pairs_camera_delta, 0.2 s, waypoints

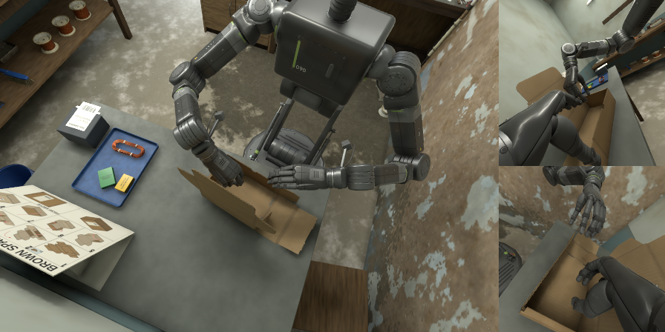R -64 33 848, -3 40 92, 84 51 -20, 30, tips 15 24 124, 24 69 126, 6 69 126, -10 40 66, -21 39 60. L 118 39 831, -53 25 81, 85 25 47, 96, tips 15 13 123, 21 -102 125, 4 -106 125, -12 -107 121, -27 -103 103. Base. Camera 900, 4 -41 -91

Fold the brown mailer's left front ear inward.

R: position x=+0 y=+0 z=+0 thumb thumb_x=+0 thumb_y=-1 thumb_z=+0 index index_x=+0 index_y=+0 index_z=+0 middle middle_x=+0 middle_y=-1 middle_z=+0 ring ring_x=+0 ring_y=+0 ring_z=+0 little little_x=+0 little_y=+0 little_z=+0 | L: position x=+8 y=-11 z=+7 rotation rx=-1.7 ry=+1.7 rz=+12.9 thumb thumb_x=+0 thumb_y=+0 thumb_z=+1 index index_x=+0 index_y=-4 index_z=-2 middle middle_x=+0 middle_y=+0 middle_z=+0 ring ring_x=+0 ring_y=-1 ring_z=+0 little little_x=+0 little_y=+0 little_z=+0 | base forward=+0 left=+0 turn_left=+0.0
